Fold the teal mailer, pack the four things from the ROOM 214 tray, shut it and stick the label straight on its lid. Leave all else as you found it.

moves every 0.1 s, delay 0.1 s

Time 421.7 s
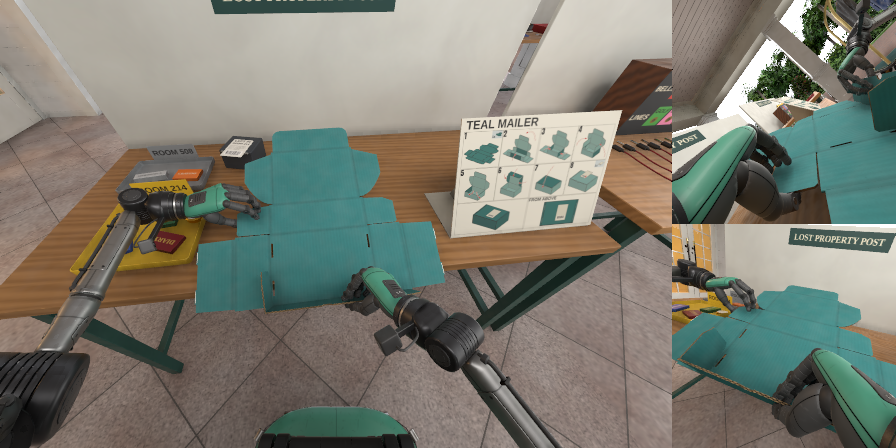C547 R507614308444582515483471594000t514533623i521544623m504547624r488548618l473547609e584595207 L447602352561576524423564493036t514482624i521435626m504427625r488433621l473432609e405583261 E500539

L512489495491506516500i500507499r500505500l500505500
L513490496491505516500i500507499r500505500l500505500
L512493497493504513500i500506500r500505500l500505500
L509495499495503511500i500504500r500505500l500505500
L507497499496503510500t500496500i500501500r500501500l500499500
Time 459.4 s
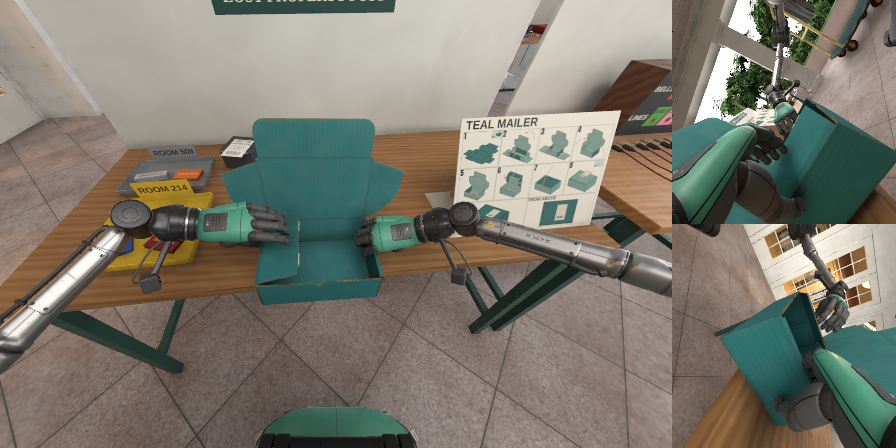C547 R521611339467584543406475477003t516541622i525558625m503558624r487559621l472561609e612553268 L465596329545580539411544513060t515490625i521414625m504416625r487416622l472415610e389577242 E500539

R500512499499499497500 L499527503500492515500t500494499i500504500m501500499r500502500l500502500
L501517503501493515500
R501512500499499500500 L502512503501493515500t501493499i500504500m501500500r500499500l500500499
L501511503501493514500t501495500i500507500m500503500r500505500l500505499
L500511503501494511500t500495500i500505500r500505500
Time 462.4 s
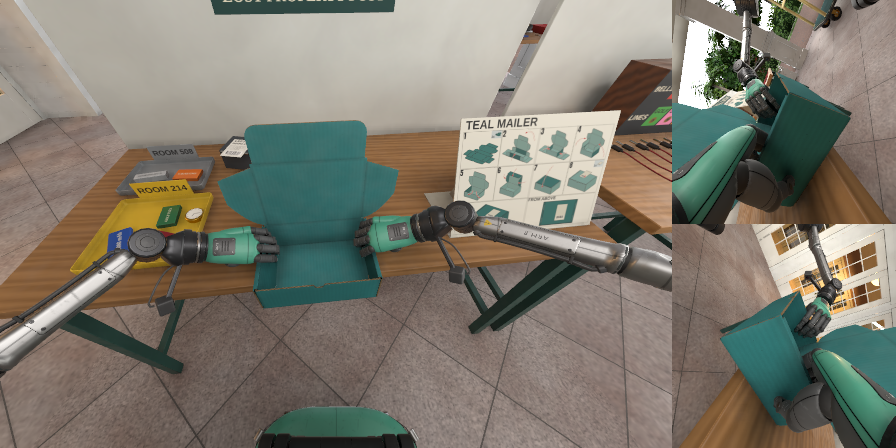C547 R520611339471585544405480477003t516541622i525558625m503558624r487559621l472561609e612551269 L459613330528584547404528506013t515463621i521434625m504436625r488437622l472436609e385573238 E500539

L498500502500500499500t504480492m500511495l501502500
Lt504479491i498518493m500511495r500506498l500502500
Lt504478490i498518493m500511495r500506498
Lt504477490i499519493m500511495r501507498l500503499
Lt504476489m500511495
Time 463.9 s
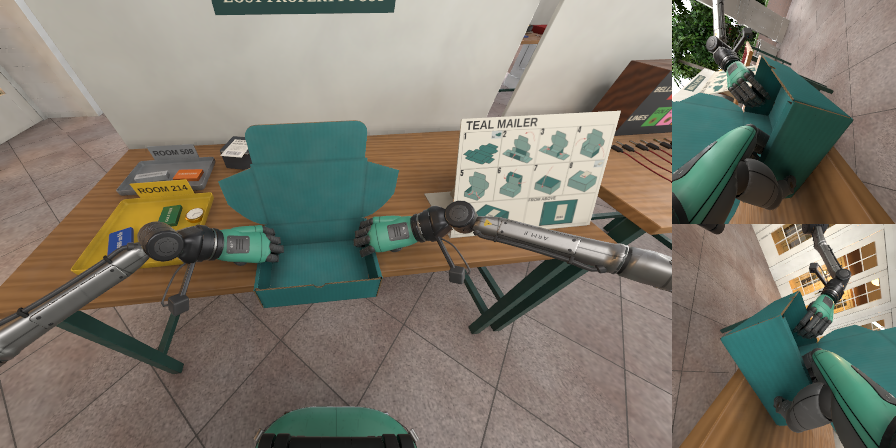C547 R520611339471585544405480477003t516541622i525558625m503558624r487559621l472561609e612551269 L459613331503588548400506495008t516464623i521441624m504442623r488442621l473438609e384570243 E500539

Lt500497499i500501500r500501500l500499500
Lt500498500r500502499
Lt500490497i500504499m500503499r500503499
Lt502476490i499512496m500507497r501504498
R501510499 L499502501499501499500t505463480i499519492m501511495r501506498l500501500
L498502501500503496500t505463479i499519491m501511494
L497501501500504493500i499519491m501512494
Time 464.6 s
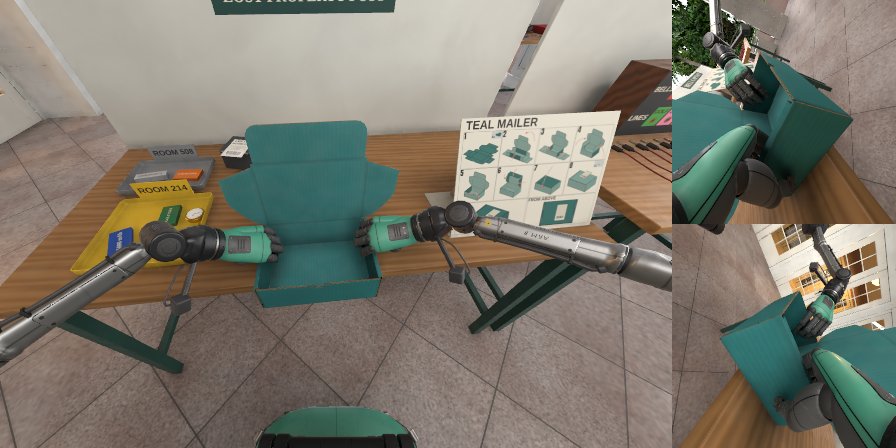C547 R520611339471585544405480477003t516541622i525558625m503558624r487559621l472561609e612551269 L459613331502588547400505494004t516461623i521443624m504443624r488442621l473437609e384570243 E500539

L497501500500505491500m500513494r501506497l500501500
L496501500501505490500i495520491r501507497
L496502500501505489500i491520490l500501500
L496501501501505490500
hold
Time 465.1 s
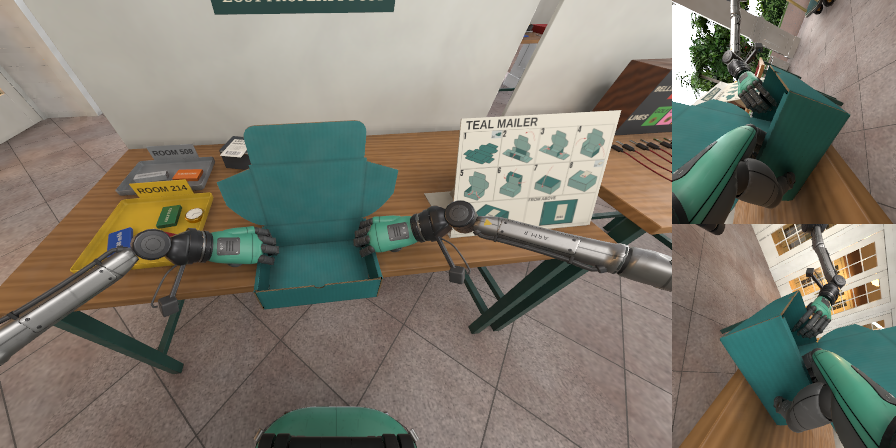C547 R520611339471585544405480477003t515541622i525558625m503558624r487559621l472561609e612551269 L458613330520586548402521503003t516460622i522442625m504442625r488441622l472438609e384570239 E500539

hold
hold
L499502502500499501500t504469484i502519492l502502499
L500504502499497504500t502475489i502516494m501512494r500507497
L500507502499497504500t501480491i502514495m501511494r500506497l502501500
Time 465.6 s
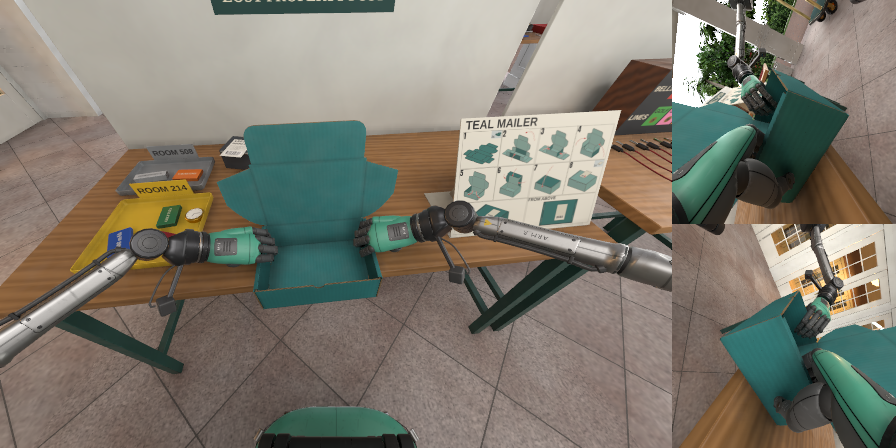C547 R520611339471585544405480477003t516541622i525558625m503558624r487559621l472561609e612551269 L458613330521585547403522504003t516460622i518442624m504442625r488441622l472438609e384571239 E500539

L500510502500497503500t501483493i501512495m500510495l501500500
L499513502499498503500t500485494i500511496r501505498
L499515502t500487496i500510497m500509496
L499517502499499501500t502485494m501505498r501502499l499499500
L499520502i500509497
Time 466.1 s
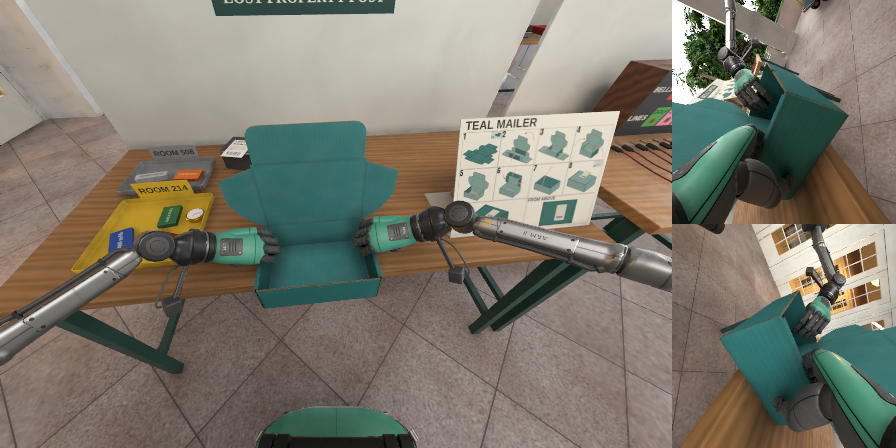C547 R520611340471585544405480477003t515541622i525558625m503558624r487559621l472561609e612552270 L458614331514586548401516500004t515460622i520442625m503442624r487441621l473438609e383570241 E500539

Lt504486495
Lr500502499
Lt504488496
Lm500505499r500502500
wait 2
R501502500 L500502502
R502494501 L500493503
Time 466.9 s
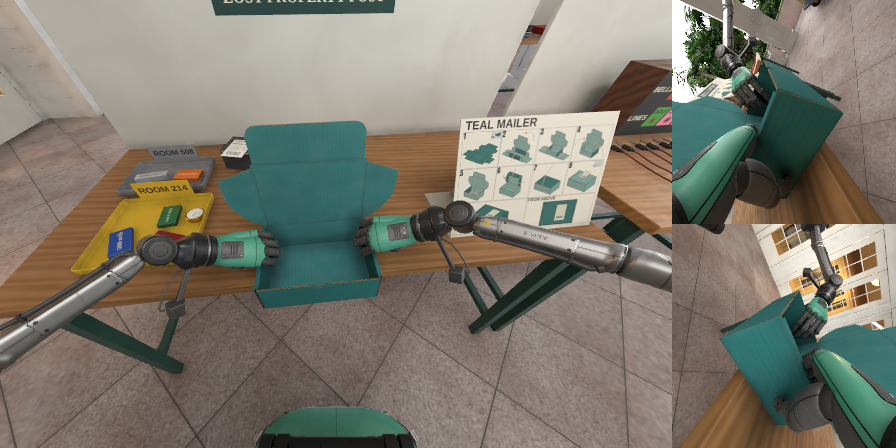C547 R520611339471585544405480477003t515541622i525558625m503558625r487559621l472561609e612551269 L458616331514586549401516499004t512460622i521441625m504441625r488440622l472437609e384570240 E500539

R505493505499500500500 L503492509499501500500
R508494509500502501500 L506494515500502500500
R514496515500504501500 L511498524500504500500m500506497r500504499
R519497522500505501500 L516498534500505500500
R521498527500505501500 L519498539500505500500
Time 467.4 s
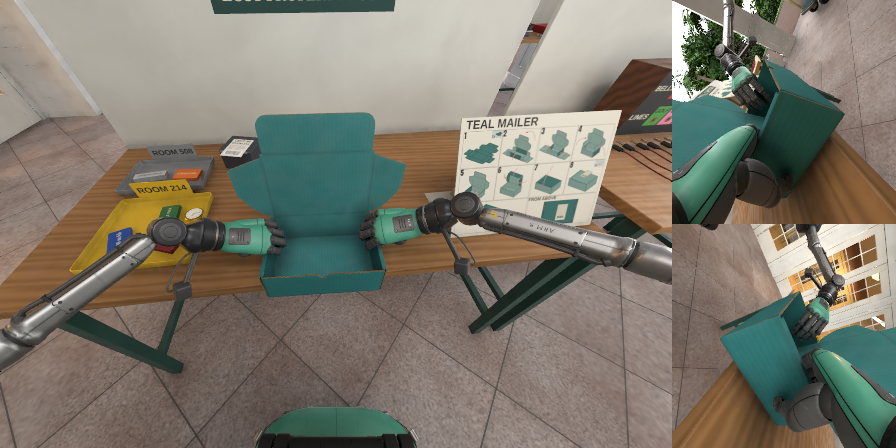C547 R524609343473586544404480480003t516541622i525559625m503558625r487559621l472561609e612550269 L462614338515587547401516504004t513460622i521441625m504440626r487440622l472437609e387573246 E500539

R521499527500505501500 L518499539500505500500
R517498520500504501500 L514499530500504500500t503488496
R512497513500503501500 L510498520501503500500
R506498506 L504498510
hold
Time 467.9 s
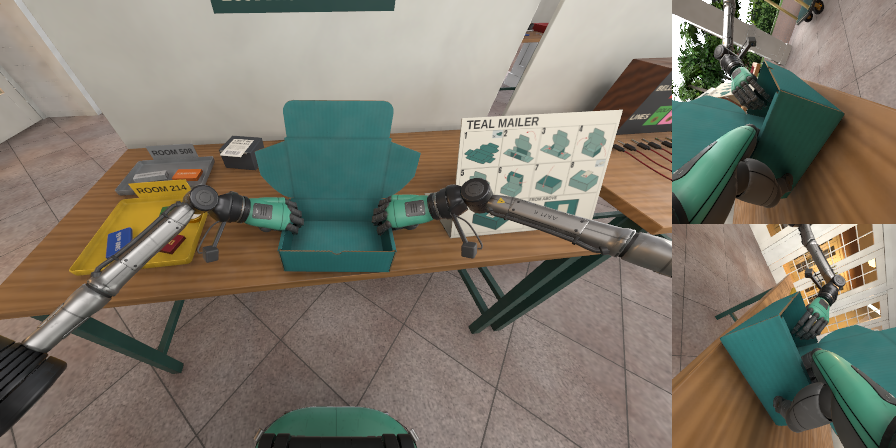C547 R533608354476586545403480488003t516541622i525559625m503558625r487559621l472561609e611550270 L470613353519587545402515511004t513460622i521441625m504440625r487440622l472437609e400578262 E500539

hold
hold
B502500501
B507502503
B513504506
B521506509
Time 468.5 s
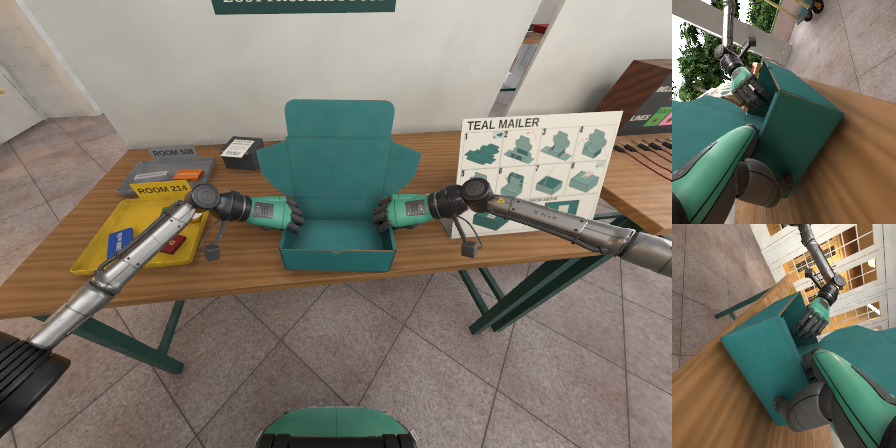C547 R533608354476586546403480487003t516541622i525559625m503558625r487559621l472561609e611551271 L470613353518587546402515511004t513460622i521441625m504440625r487440622l472437609e401578263 E500539

B527507512
Lt502488496i500509497r501505498 B532509514
B535510515
B537510516
B537510517
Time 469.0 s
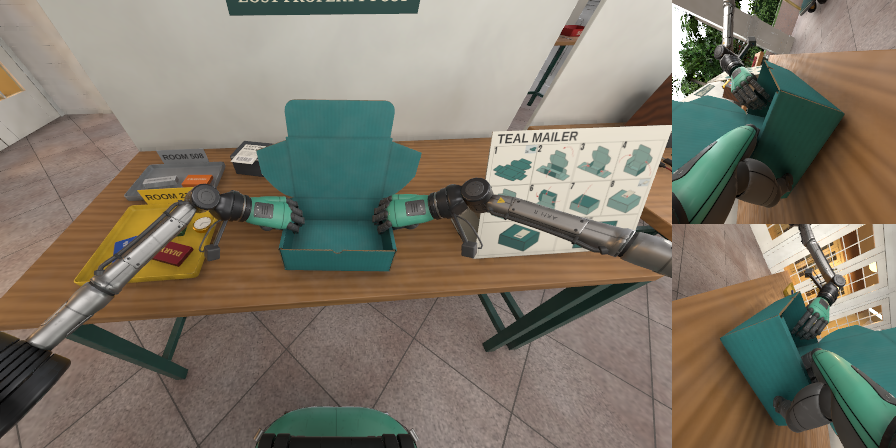C547 R533609354476586545403480488003t516541622i525559625m503558625r487559621l472561609e611551270 L470613353518587546402515511004t513460622i521441625m504440625r488440622l472437609e401578262 E500539

B536510516
B533509515
B529508513
B524506511
B517505507
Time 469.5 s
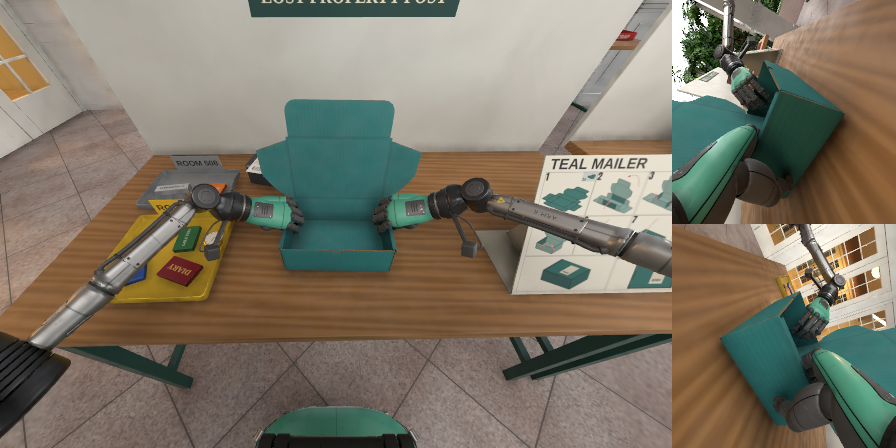C547 R533609354476586545403480488003t516541622i525559625m503558625r487559621l472561609e611551269 L470613353518587546402515511004t513460623i521441625m504440625r488440622l472437609e401578262 E500539

B510503504
R502497498501500501500
R501497498
hold
hold
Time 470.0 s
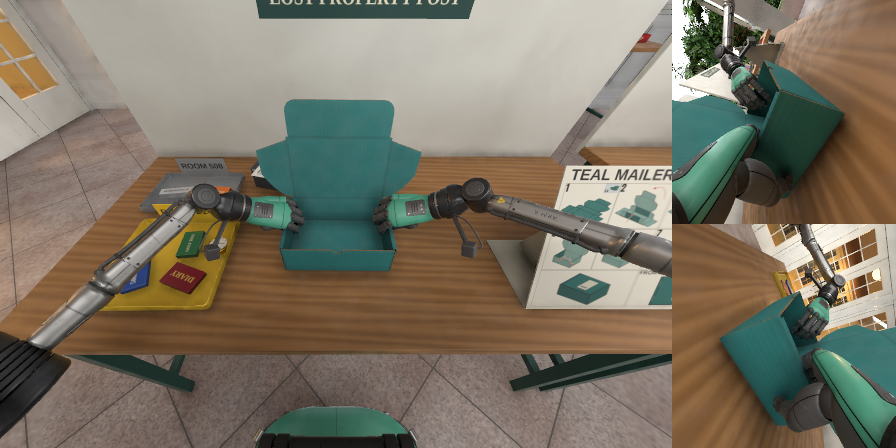C547 R533608354476586546403480488003t516541622i525558625m503558625r487559621l472561609e611551270 L470613353519587546402515511004t513460623i521441625m504440625r488440622l472437609e401578262 E500539

Rt503535479l499498500
hold
hold
Rl500496499
hold
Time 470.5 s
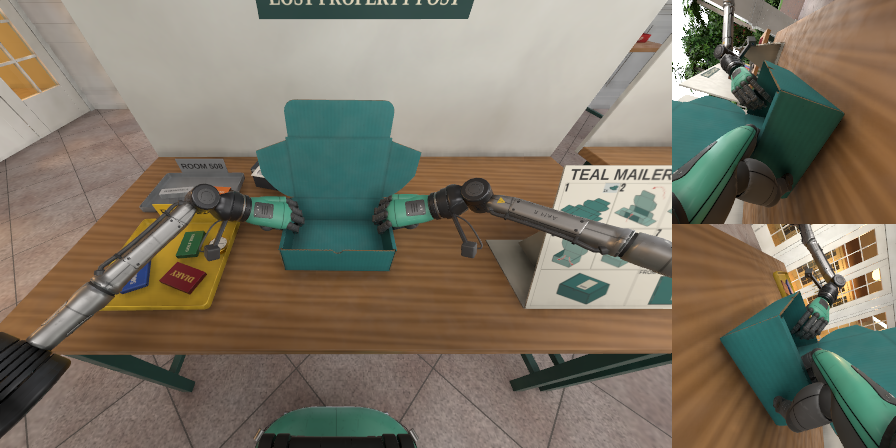C547 R533609354476586546403480488003t516541622i525558625m503558625r487559621l472561610e611551270 L470613353518587546402515511004t513460623i521441625m504440625r488440622l472437609e401578262 E500539

hold
R500506500500500500500t502531483i495480491m501490495r501496499 L500506500500500500500t501490496i499508497m501505498r500503499
R500511500t500514494i497492497m501496498r500498500l500499500 L500511500t500496498i500503499m500502499r500501499
R500509499t499500500i499500500m500501500r500501500l500501500 L500509500t500501500i500499500m500499500r500499500
Rt499499500i499501500l499502500 Lt500501500i500499500r500499500l500499500
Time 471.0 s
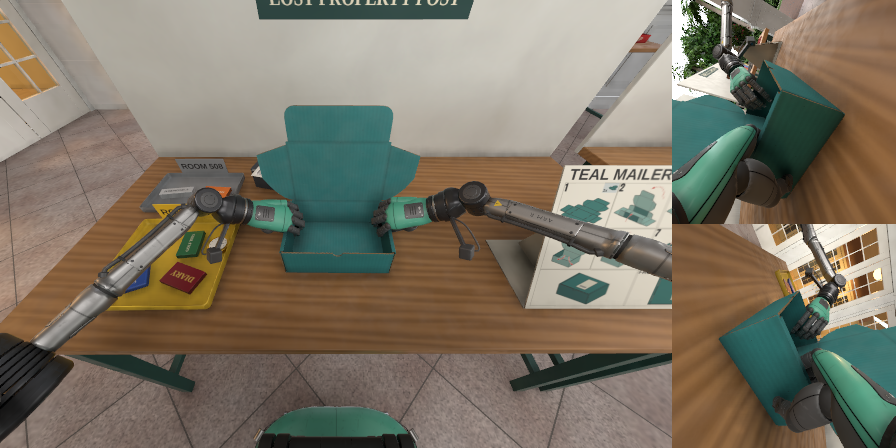C547 R533611354477586546403480488004t516540622i526559625m503559625r488559622l472560610e610552270 L470616353518587546402515511005t513460622i521440625m504440626r488440622l472437609e401579262 E500539

R500502500t500499500i500502500m500502500r500502499l500502500 L500500500t500502500i500498500m500498500r500498500l500497500
R500499500t500498500i500502500m500502500r500502500l500502500 L500497500t500502500i500498500m500498500r500498500l500497500
R500491498t500495500i500504500m500504500r500505500l500505500 L500490498t501505501i500496500m500496500r500495500l500495500
R500482496t500487501i500509499m500509500r500509500l500509500 L500481496t501512502i500491500m500491500r500491500l500490500
R500471493i497508499m501507500r500507500l500508500 L500471493t502518502i500487500m500487500r500489500l500488500
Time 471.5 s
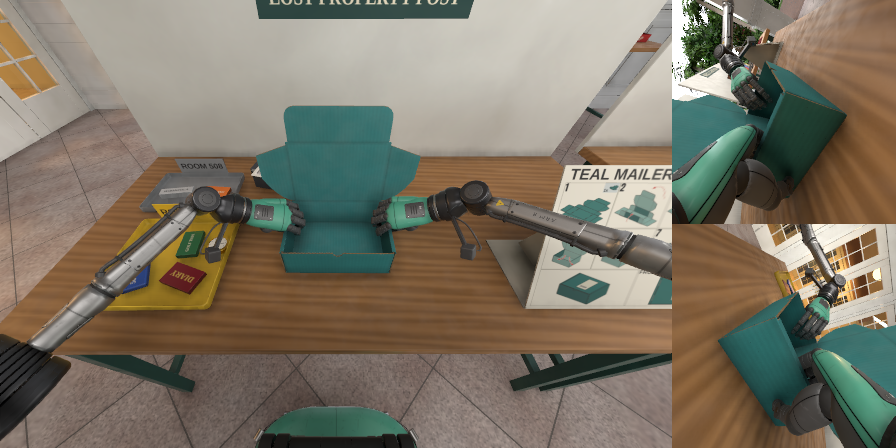C547 R533609353477586546403480488014t516535623i526564626m503563625r487564621l472566610e611551270 L470613352518587546402515511015t513465623i521435626m504435626r488435622l472432609e401579262 E500539

R499465491t500492501i497504500 L500465491t501520501i500484500m500484500r500488500l500484500
R500463491t499497501i497500500 L500463490t501520500i500483500m500483500r500486500l501486500
R502465493501501501500i498499500 L498465489499499500500t501516500i500487500m500486500r500486500l501489499
R510469501505505503500 L484472482496497501500r500489499l501496500
R520474509509509506500 L467479474493494502500l500499500
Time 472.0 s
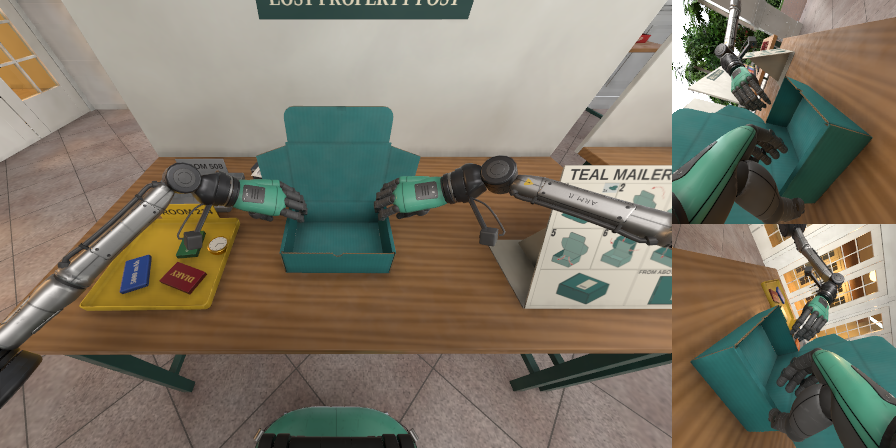C547 R533591350476585547403479488030t515524624i522569625m504569625r487569621l472572610e616544266 L469596347518587545402515510067t515493625i521412626m504412626r488414622l473410609e396574262 E500539

R525476512511512508500 L455488473491492502500l499499500
R525477513512512509500 L451494477490491501500
R525478514512512509500 L448500483490492501500
R525479515512512508500 L446505488490492501500l500499500
R523480514512512508500 L445508491491492501500e482474478
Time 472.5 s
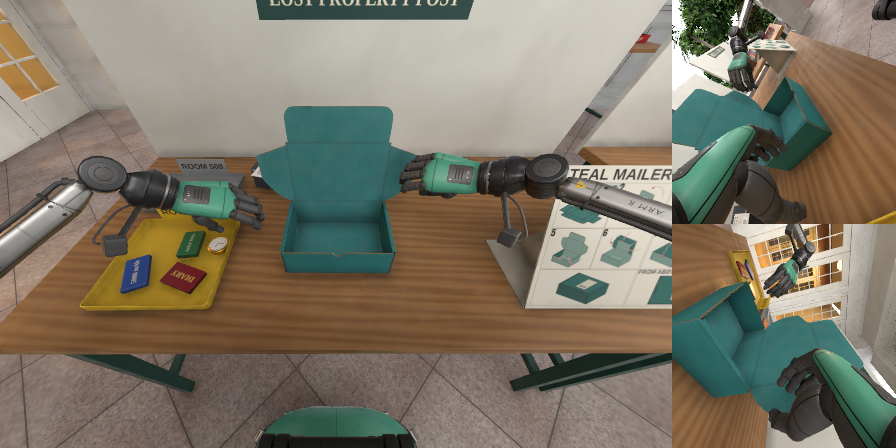C547 R547578357477569568406466503030t515524624i521569625m504569625r487569621l472572610e622542255 L444592336510594533401512494071t515496625i521411626m504410626r488410621l472409608e382563248 E500539

R522480514512512509500 L445508491491492501500
R522482515513512509500 L445508491491493501500
R522483515512513508500 L445508491491493501500
R525487515511514506500 L445508491492493501500
R529488514509516504500 L446508491492493501500
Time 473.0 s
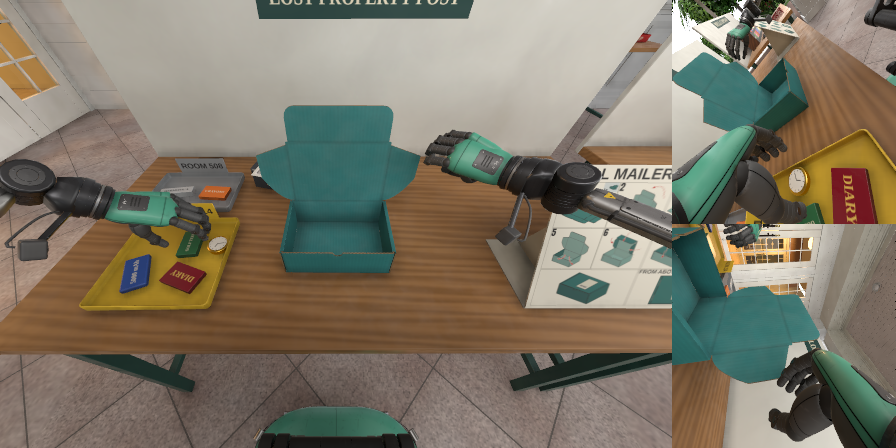C547 R559568365486550585414451515030t515524624i521569625m504569625r487569621l472572610e624545247 L415596330505598519403509478071t515496625i521411626m504410626r488410621l473409609e375551238 E500539

R534492512506518502500 L446508491491492501500
R537494510504518501500 L445508491491492501500e498491499
R538497508502519499500 L445508491491492501500e500497502
R537499506500519498500 L449507492492493501500e501502505
R533499503496518499500 L469505494495496501500
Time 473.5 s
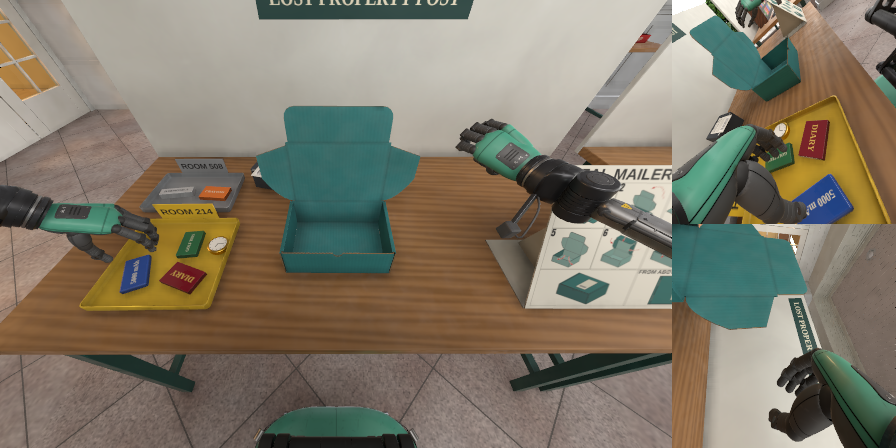C547 R579565371514543589424447538030t515524624i521569625m504569625r487569621l472572610e624550242 L386601325503600504407504464071t515496625i521411626m504410626r488410621l473409609e373546236 E500539

R528500498492516501500 L489503498
R518499491488512504500 L499500500499500501500
R506501485485507506500
R495501482484503508500
R488501481483500509500
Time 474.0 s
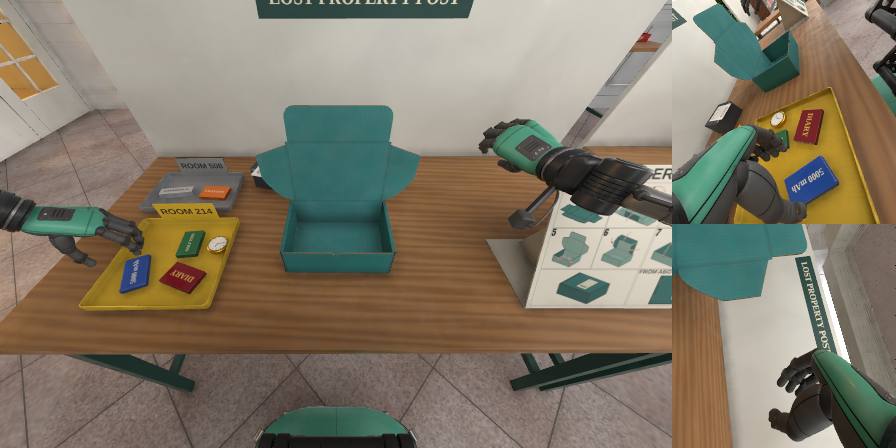C547 R589565366529561574437454562030t515524624i521569625m504569625r487569621l472572610e627539240 L381601324502600501408502461071t515496625i521411626m504410626r488410621l473409609e373546237 E500539

R484502481483499510500
R482502481484498510500
R482502480484498510500
R482502480483497511500
R482502481483497511500
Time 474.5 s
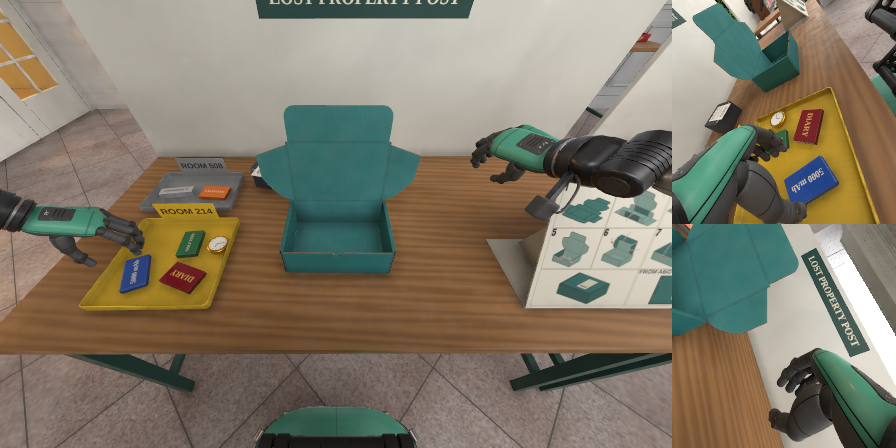C547 R580568355514583554442463573030t515524624i521569625m504569625r487569621l472572610e627535238 L381601324502600501408502462071t515496625i521411626m504410626r488410621l473409609e373546237 E500539

R481503481484497511500
R482503481484498510500
R483505482484498510500
R484508484483498510500
R485511485483498510500
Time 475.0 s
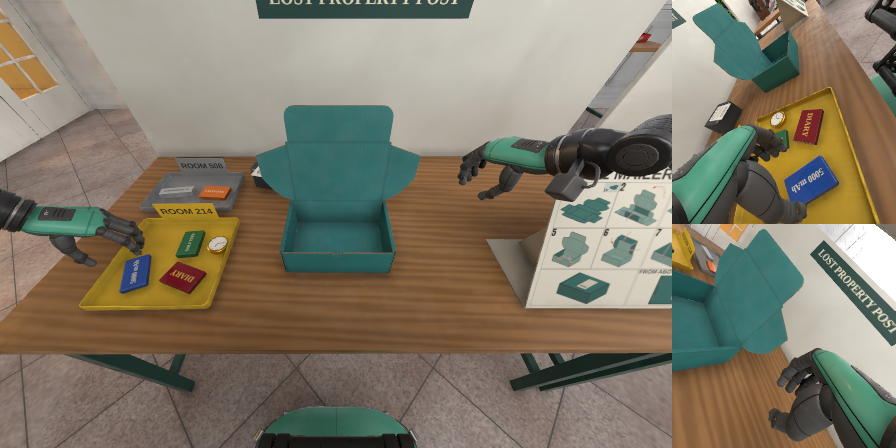C547 R570570344495596527444475579030t515524624i521569625m504569625r487569621l472572610e627534239 L381601324502600501408502462071t515496625i521411626m504410626r488410621l473409609e373546237 E500539

R488515487483497510500
R490521489484497509500
R493530493483498508500
R496535497484499508500
R499524499490499505500
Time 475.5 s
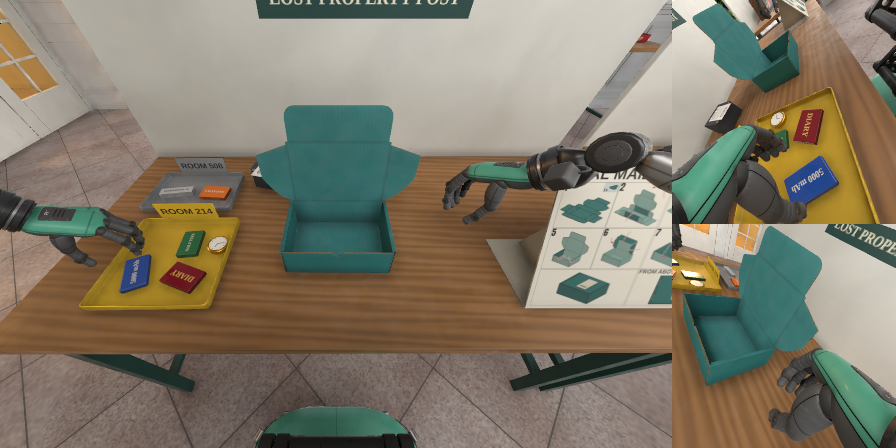C547 R563582338478597497443490582030t515524624i521569625m504569625r487569621l472572610e626539244 L381601324502600501408502462071t515496625i521411626m504410626r488410621l473409609e373546237 E500539

hold
hold
R500499499
hold
hold
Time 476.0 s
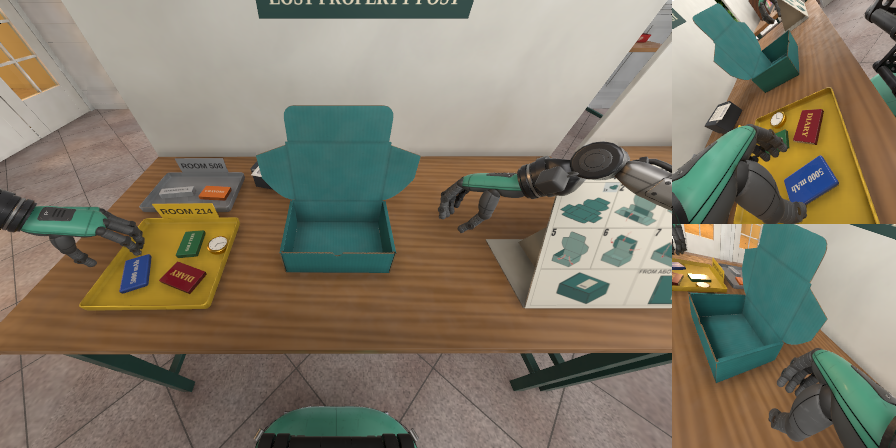C547 R563586337475596491443493582030t515524624i521569625m504569625r487569621l472572610e625542247 L381601324502600501408502462071t515496625i521411626m504410626r488410621l473409609e373546238 E500539

R501500501
hold
hold
hold
R501500500 L501517499500499500500
L502534498500497500500
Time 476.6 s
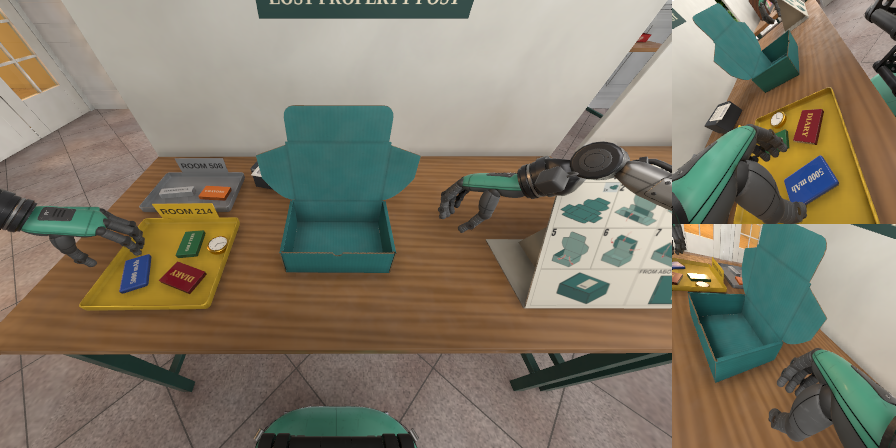C547 R563586338475596491443493582030t515524624i521569625m504569625r487569621l472572610e625542247 L381601324502600501408502462071t515496625i521411626m504410626r488410621l473409609e373546237 E500539

L501537498
L500528499
L500520499
L500515500
L500508500
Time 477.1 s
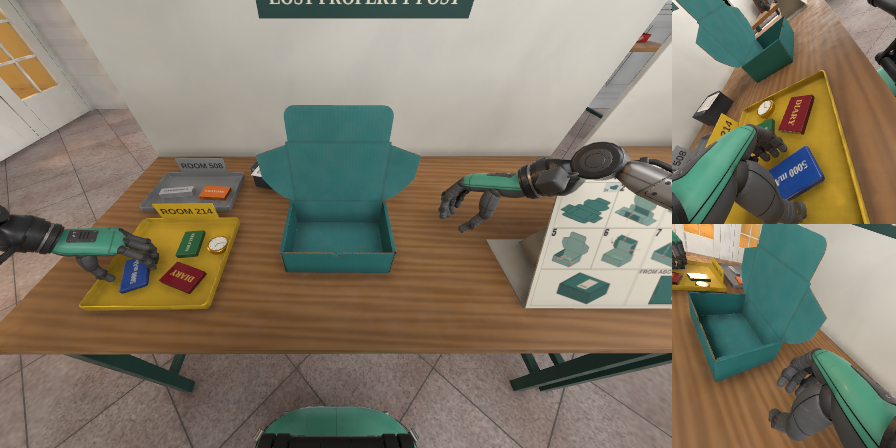C547 R564586338475596491443493582030t515524624i521569625m504569625r487569621l472572610e625542246 L381617323502600500409502459071t515496625i521411626m504410626r488410621l473409609e375553237 E500539

L501503500
hold
Lt500499500
Lt500495500i499501500m500501499r500504500l500503501
Lt500488500i499505500m500503499r500505500
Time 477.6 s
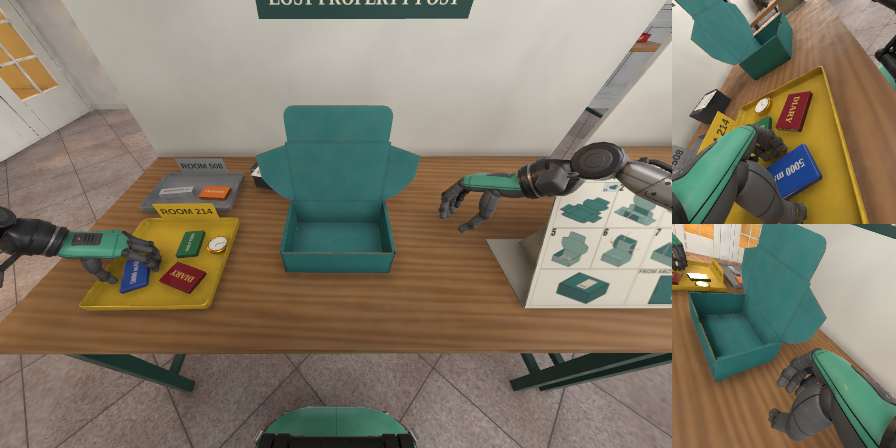C547 R564586338475596491443493582030t515524624i521569625m504569625r487569621l472572610e625542247 L381618324501600501409501459072t515497624i521411626m504410626r488410621l473409609e375554238 E500539

Lt501481500i500509500m500505500l500503500
Lt501481499i500508500m500505500r500503500l500503500
Lt501482498i500507499m500506499r500505500l500504499
Lt501484498i500509499m500508499r500508500l499505499
Li500510499m500508500r500508500l499505498
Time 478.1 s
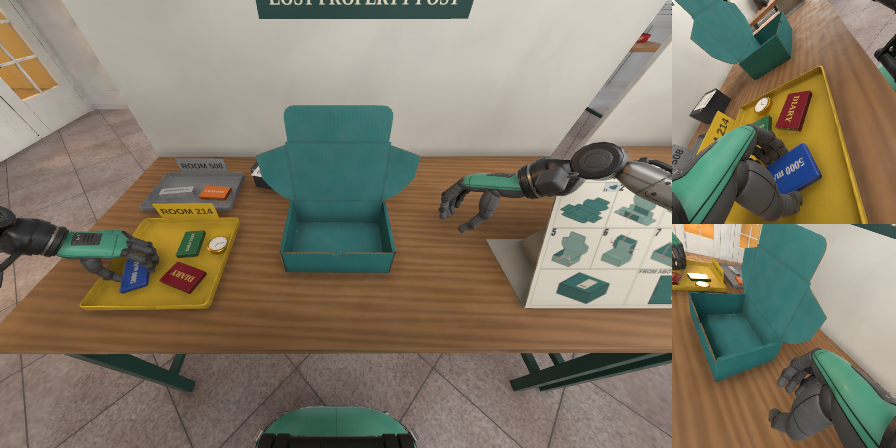C547 R564586338475596491443493582030t515524624i521569625m504569625r487569621l472572610e625542247 L381618324501600501409501459051t515484624i521419625m504417625r488417621l473418611e375554238 E500539

L500500500500500500500t500485498i500511499r500502500l499504499
Lr500502500
Lt500483497
Lt500484497
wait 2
L500499500500500499500
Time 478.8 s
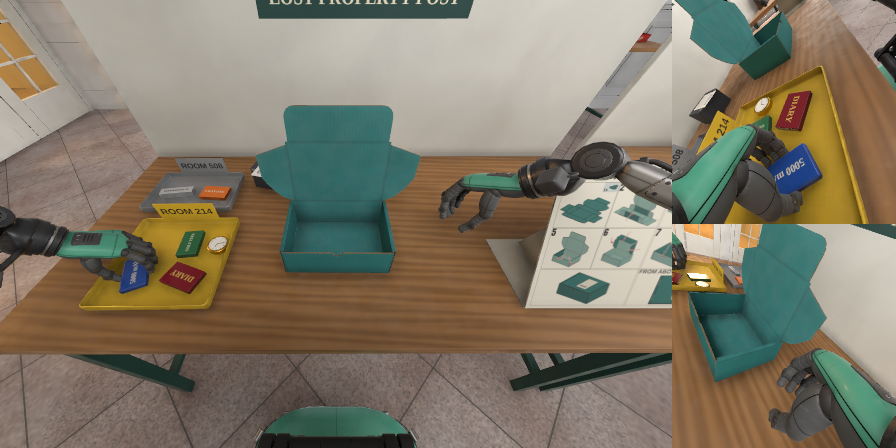C547 R564586338475596491443493582030t515524624i521569625m504569625r487569621l472572610e625542247 L381618323501600501409501459049t516484624i521420625m504419625r487419622l472423609e375554238 E500539

L500496500
L500492500500499499500
L501487500
L501489500
hold
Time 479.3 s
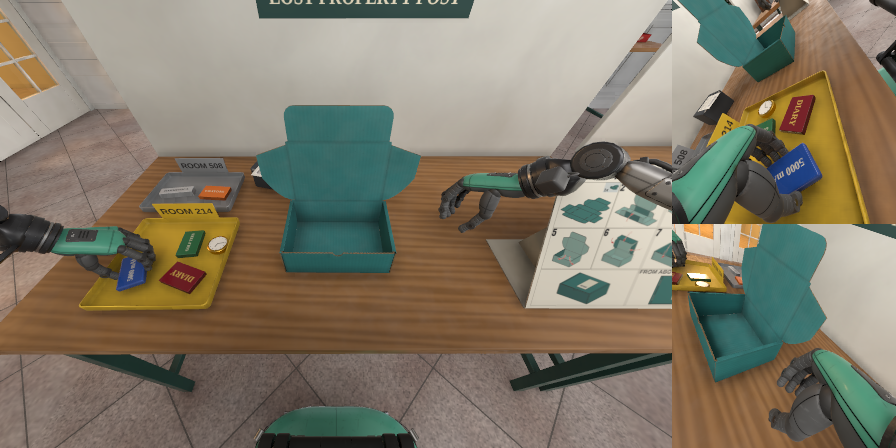C547 R564586338475596491443493582030t515524624i521569625m504569625r487569621l472572610e625542246 L382615323502600500409502458049t516484624i521420625m504419625r487419622l472423609e375553237 E500539

hold
L500499500
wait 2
L500499499
hold
L500499499
hold
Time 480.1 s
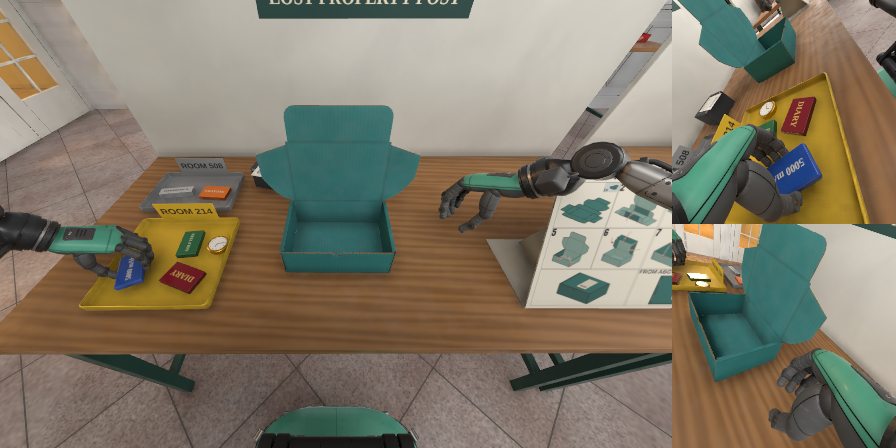C547 R564586338475596491443493582030t515524624i521569625m504569625r487569621l472572610e625542246 L381614323502600500409502458049t516484624i521420625m504419625r487419622l472423609e375552237 E500539

hold
L509482502501498500500
L519466505501495500500
L533464508500491500500
L545474511499487500500
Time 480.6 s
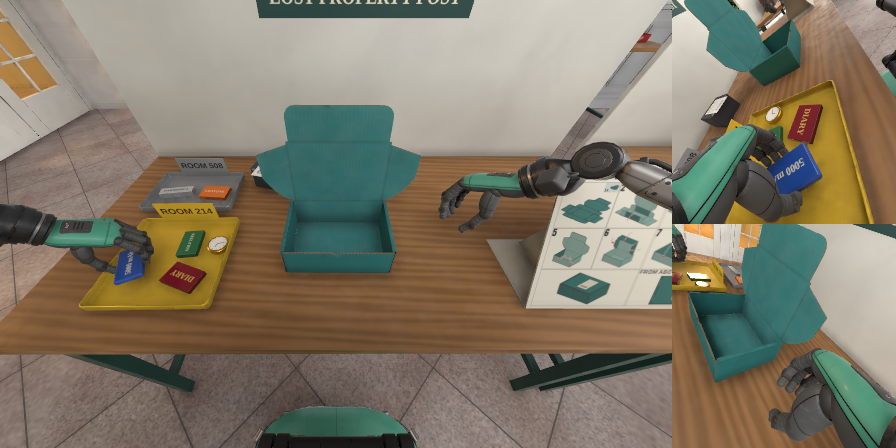C547 R564586338475596491443493582030t515524624i521569625m504569625r487569621l472572610e625542246 L385607324502600501411502455049t516484624i521420625m504419625r487419622l472423609e373546235 E500539

L553481512500485499500e499494498
L554483514501484499500e501504501
L554485514501484499500e502508507
L554487515500484500500t499484498m501506499e504516513
L555490515500484499500e508530517
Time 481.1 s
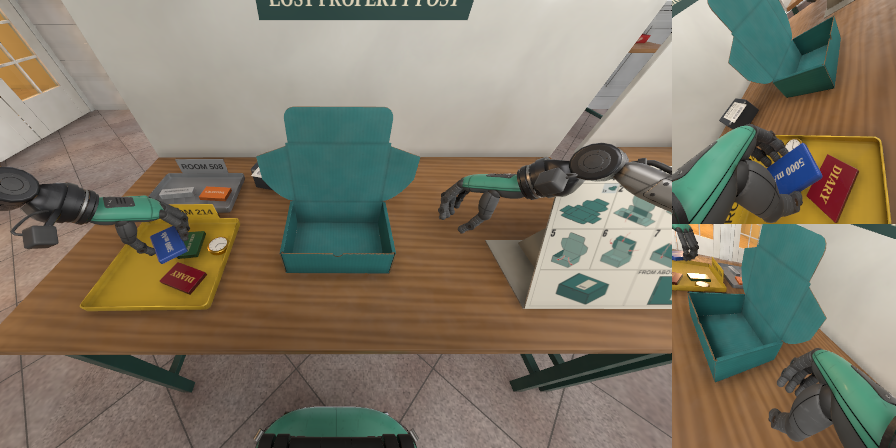C547 R564586338475596491443493582030t515524624i521569625m504569625r487569621l472572610e625542247 L411597331502600501425502434049t516484624i521420625m504420625r487419622l472423609e372542235 E500539

L556492516501483499500
L556494515501483499500
L556493515501483500500
L556494514500484500500
L557494513500485500500
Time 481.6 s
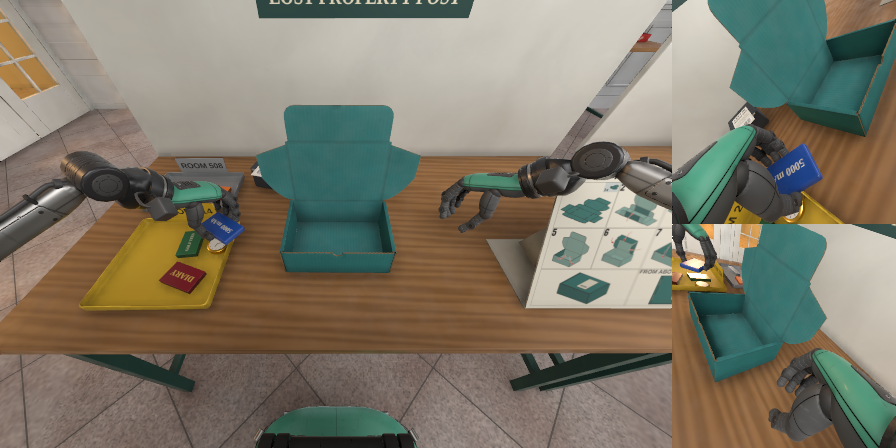C547 R564586338475596491443493582030t515524624i521569625m504569625r487569621l472572610e625542246 L440593338501600502448502415049t515484624i521421625m504420625r487419622l472423609e380560248 E500539

L557495510501486500500
L557497508501488499500
L557499506500490499500
L558500504500491500500
L558501503500492500500
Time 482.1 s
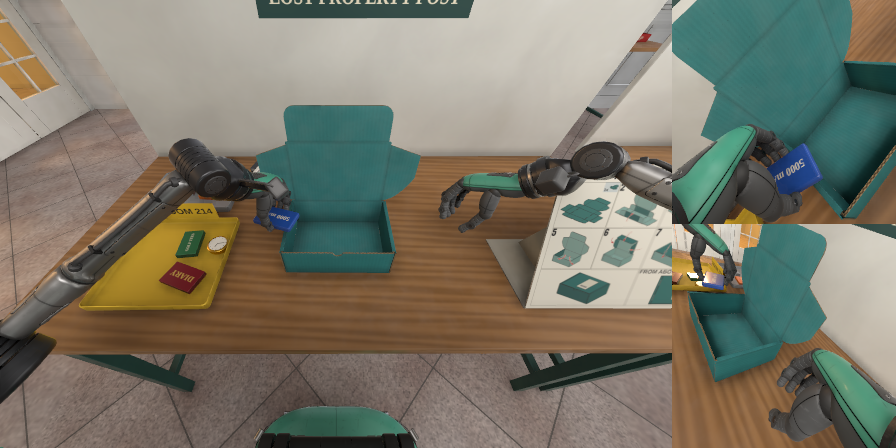C547 R564586338475596491443493582030t515524624i521569625m504569625r487569621l472572610e625542246 L470591343501600502469502405049t515484624i521421625m504420625r487419622l472423609e401573268 E500539

L558501503501492500500
L557502503501492500500
L556505503500493500500
L548519503500494500500
L538534502500495500500t501483497m500505498r501502499
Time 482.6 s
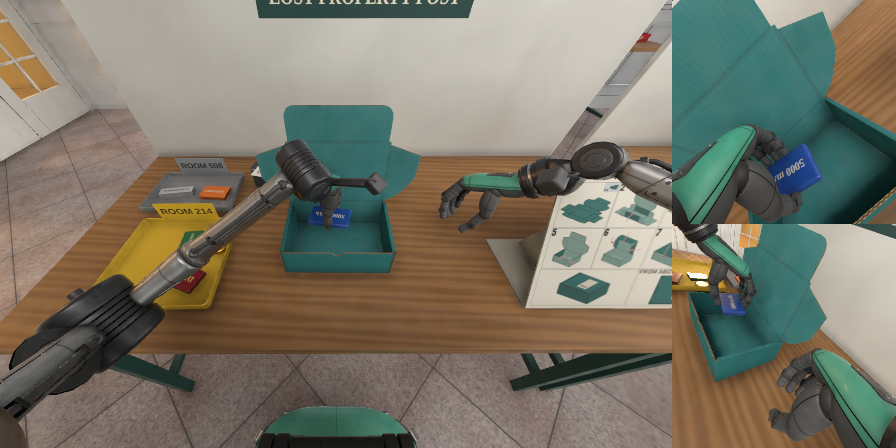C547 R564586338475596491443493582030t515524624i521569625m504569625r487569621l472572610e625542246 L501593345500600502484502401049t515484624i521421625m504420625r487419622l472423609e427577282 E500539

L521548501e513512492
L507552500501499499500e501513488
L499542500e496511489
L498526499
L499513500500500500500
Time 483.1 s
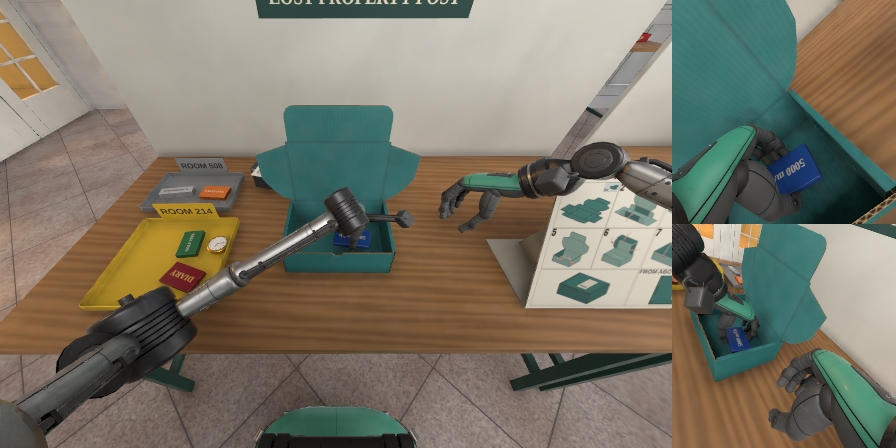C547 R564586338475596491443493582030t515524624i521569625m504569625r487569621l472572610e625542246 L512614346500600503488503401049t515484624i521421625m504420624r488419621l472423609e435582279 E500539

L499508500
L499504500
hold
hold
hold
Lt501488498i499507499m500504499r500501500
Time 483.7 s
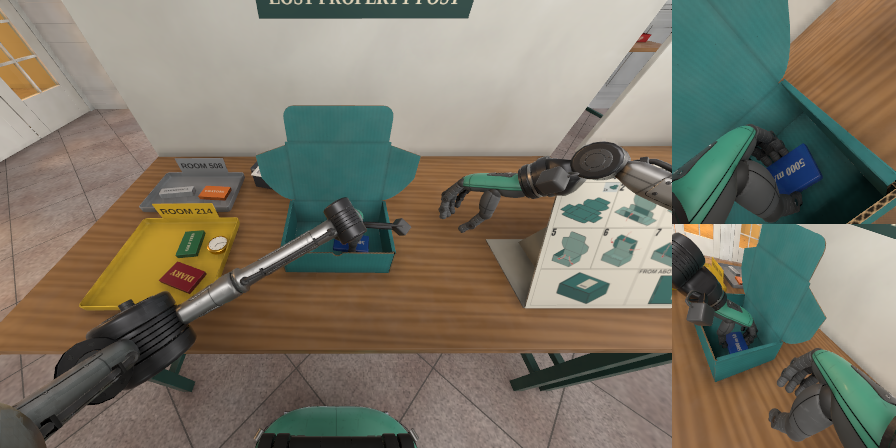C547 R564586338475596491443493582030t515524624i521569625m504569625r487569621l472572610e625542247 L511618346500600502488502401049t515484624i521420625m504420624r488419621l472423609e434583278 E500539

Lt500496500i500502500m500501500
Lt500501500i500499500m500499500r500499500l500499500
Lt500501500i500499500m500499500r500498500l500498500
Lt500502500i500498500m500498500r500498500l500497500
Lt500502500i500498500m500498500r500497500l500497500
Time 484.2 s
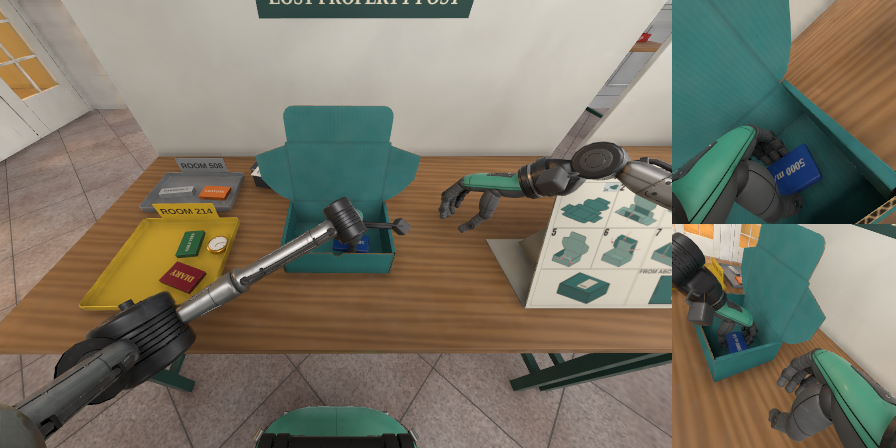C547 R564586338475596491443493582030t515524624i521569625m504569625r487569621l472572610e625542247 L511618346500600502489502401053t515486624i521419625m504418625r488418621l472422609e434583278 E500539

Lt500507500i500495500m500495500r500494500l500493500
Lt500514500i500491500m500490501r500490500l500487499
Lt500515500m500493501r500494500
Lt500513499m500497500
L500501499
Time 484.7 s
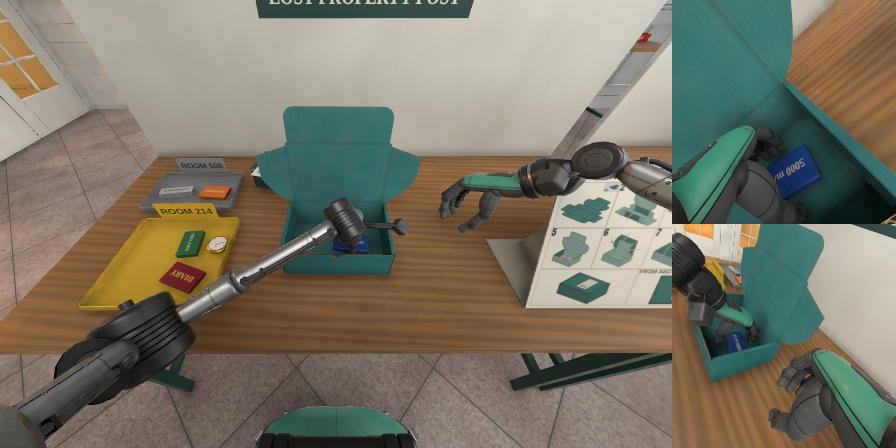C547 R564586338475596491443493582030t515524624i521569625m504569625r487569621l472572610e625542246 L511618346500600502488502401075t515499624i521409626m504409626r488408621l472407608e434583278 E500539

L500500499
L500497500t500501500
L500490500t500498500
L500479500t500495501
L499463500t500495501
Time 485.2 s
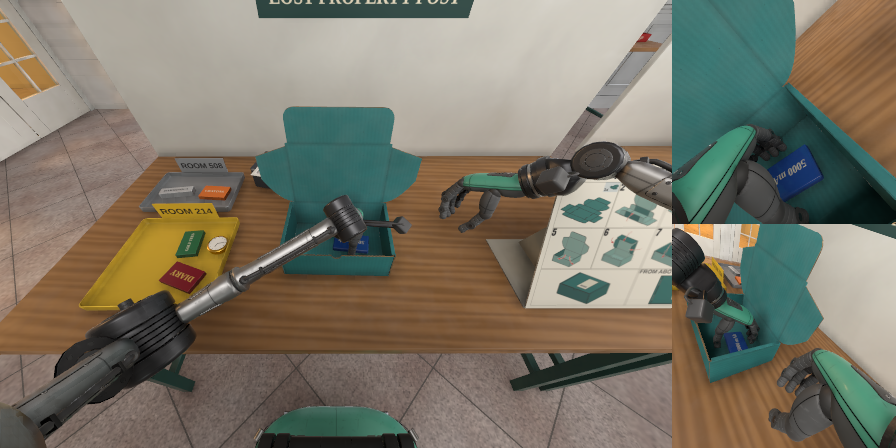C547 R564586338475596491443493582030t515524624i521569625m504569625r487569621l472572610e625542246 L511615346500600502489503401078t515502624i521409626m504409625r488409621l472407608e434583278 E500539

L497450499
L486449498500502500500e489485511
L472457495500504500500
L456473493500506500500
L447488492499508500500
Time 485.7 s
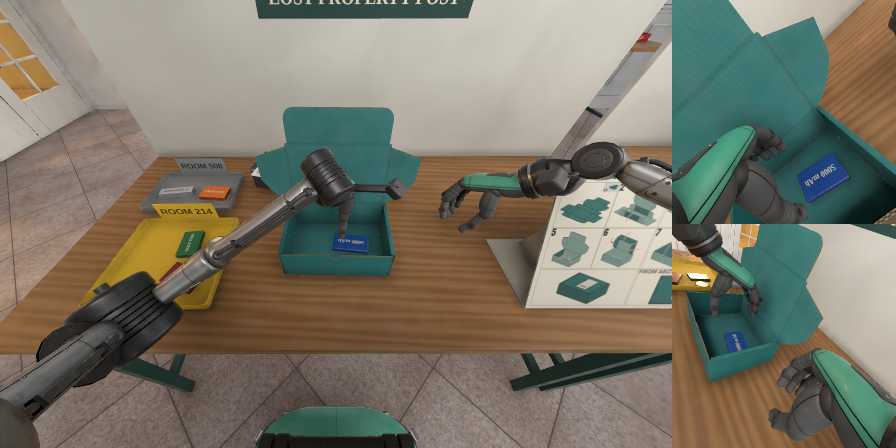C547 R564586338475596491443493582030t515524624i521569625m504569625r487569621l472572610e625542246 L503593344501600503485503401074t515498625i521409626m504409625r488409621l472407608e430577282 E500539

L442497491499508500500
L442498491500508500500
L443499491500508501500
L443499491500508501500e451484467
L443500489500507500500
